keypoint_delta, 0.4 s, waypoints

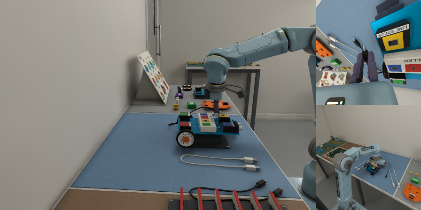R 222 284 889, 9 96 26, -30 27 -92, 11. Base. Camera 376, 0 29 96, 100 1 0

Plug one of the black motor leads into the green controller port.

R496465425472478542466476570
